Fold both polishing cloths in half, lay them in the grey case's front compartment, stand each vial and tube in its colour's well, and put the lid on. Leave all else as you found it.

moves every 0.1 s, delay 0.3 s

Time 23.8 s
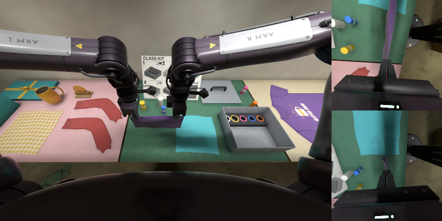C555 R516611314500600491501491400003e582517296 L470611313500600490502490400002e406518291 E500555

R545500482492501499500e528496477 L545500483493500499500
R545499482493500499500e525495476 L544500483493500500500
R544499482493500500500e525501477 L544499483493500500500
R543500483493500500500 L544499483493500499500
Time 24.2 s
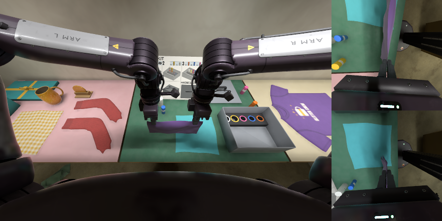C555 R536611306499598479500479402003e598517285 L490610306500598480501480402002e422519299 E500555

R541500484494500499500 L541500485494501499500
R532499487495500499500 L531500488495500499500
R521499491496500499500e505498491 L521499491496500499500
R509499495e499495497 L509500495
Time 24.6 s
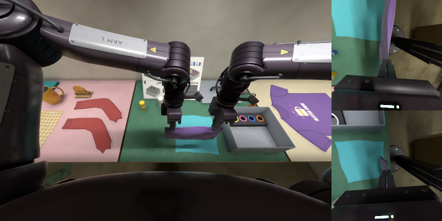C555 R555611299499595469500469405003e609520274 L510610299500595469500469405002e439522304 E500555

hold
hold
hold
hold
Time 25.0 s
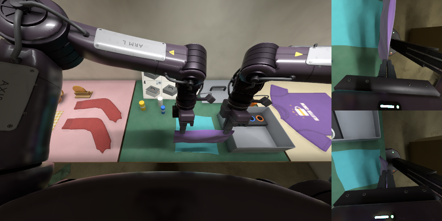C555 R561611297499594466500466406003e611519271 L516610297500594466500466406002e444523305 E500555

hold
hold
R497499499 L497499499
hold
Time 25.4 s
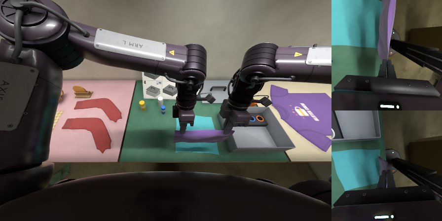C555 R561611297500594466500466406003e611519271 L516611297500594466500466406002e444523305 E500555

hold
L499500498
hold
B500499500
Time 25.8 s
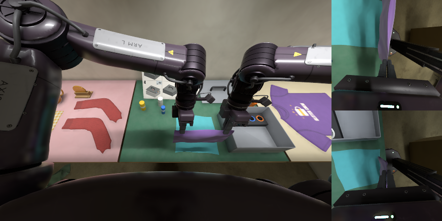C555 R561611297500594466500466406003e611519272 L516610297500594466500466406002e444523305 E500555

B500493500
B501485500
R502500499 B501478500
B501471500
B501463500
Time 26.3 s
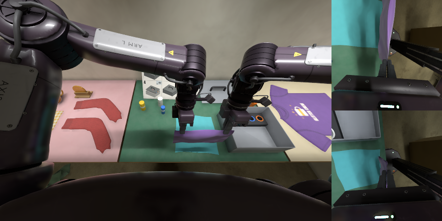C555 R561611297500594466500466406003e614519272 L516610297501594466500466406002e446523305 E500555

B501457500
B501453500
B502450499
B502446499
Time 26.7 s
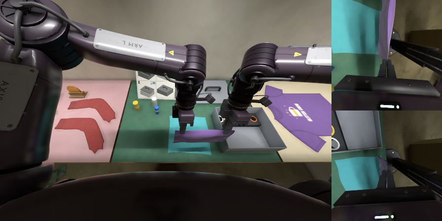C555 R561611297500594466500466406003e615519271 L516611297501594466500466406002e447523305 E500555

B502444500
B502444500
B501445500
B501447500
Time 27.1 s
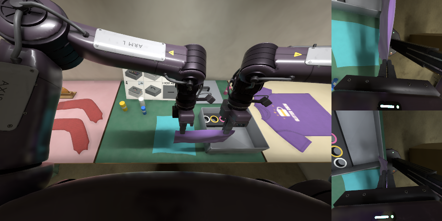C555 R561611297500594466500466406003e615519272 L516611297500594466500466406002e448523305 E500555

B502450500
B502453499
B501458500
B501464500
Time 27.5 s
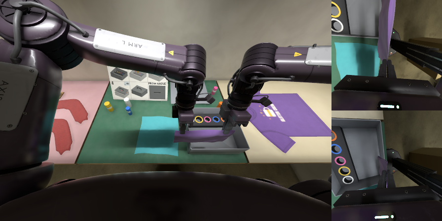C555 R561611297499594466500466406003e613519272 L515611297500594466500466406002e446523305 E500555

B501471500
B501477500
B500485500
B500493500
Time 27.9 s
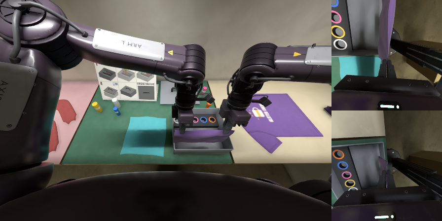C555 R560611297499594466500466406003e611519272 L515611297500594466500466406002e444523305 E500555

hold
hold
hold
hold
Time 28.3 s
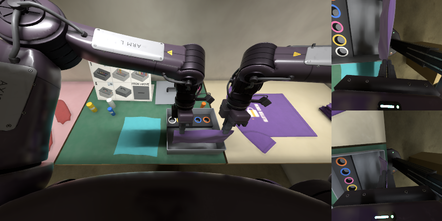C555 R560611297499594466500466406003e610519272 L515611297500594466500466406002e442523305 E500555

hold
hold
hold
hold
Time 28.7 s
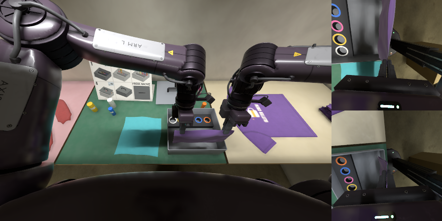C555 R561611297500594466500466406003e611519271 L516611297500594466500466406002e444523305 E500555

hold
hold
R497505498 L498506498
R495513497 L496515497
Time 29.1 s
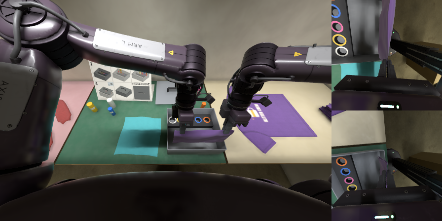C555 R561611297500594466500466406003e611519272 L515611297500594466500466406002e444523305 E500555

R496521497 L496523496
R498527496 L498528496
R499530492 L499531492
R499531488500500500500 L500531488
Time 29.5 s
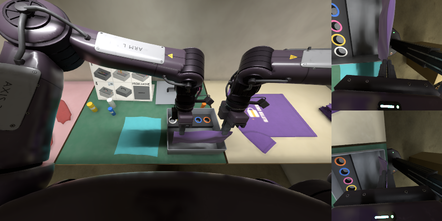C555 R560615296500594466500466406003e610522274 L515615297500594466500466406002e443527306 E500555

R499530486 L499529486
R499527488e502518507 L499527488e506514502
R499520498e498516509 L499521498
R499515510 L499515510
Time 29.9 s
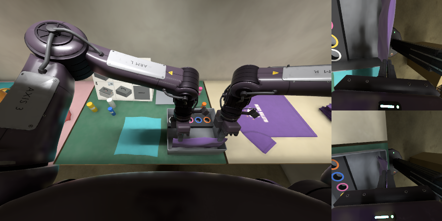C555 R560627293500594465500465406003e611526276 L515627293500594466500466406002e445533308 E500555

R499512520 L498512520
R499511526e489511516 L498512526
R499512527e488513517 L499513528
R499515526 L500515526
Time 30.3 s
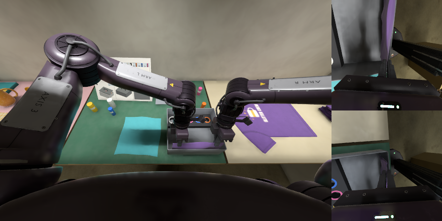C555 R560638294500594466500466406003e609533282 L515638295500594466500466406002e448539309 E500555

R499518525 L499518525
R499520523e484516517 L499520523
R499522521e486522515 L499522521
R499523518 L499524518
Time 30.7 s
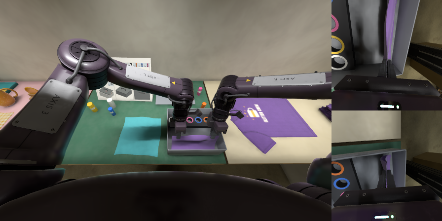C555 R560645307500594465500465406003e604538289 L515645307500594466500466406002e452543309 E500555

R499522514 L499522514
R499519511 L499519510
R499513506e494514506 L499513506
R499507502501500500519e498513502 L499507502500500500520e505513498
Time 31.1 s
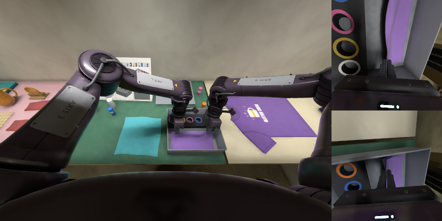C555 R560655316500594465500465406003e598546295 L515655316500594466500466406002e458549308 E500555

Re500506501 L499502499
hold
R499499499
hold
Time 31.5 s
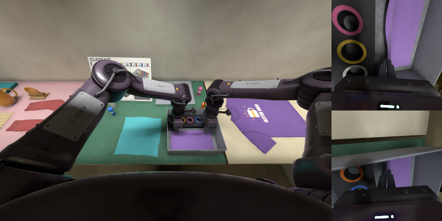C555 R560661318500594466500466406003e597550296 L515661319500594465500465406002e460554307 E500555

hold
hold
hold
hold
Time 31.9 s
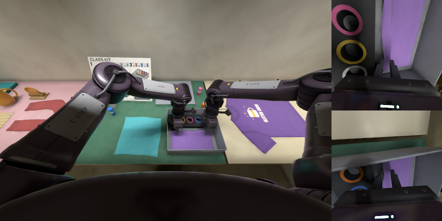C555 R560661319500594466500466406022e597550296 L515661319500594466500466406022e460554307 E500555

hold
R498498499
L498499499
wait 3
L499491498
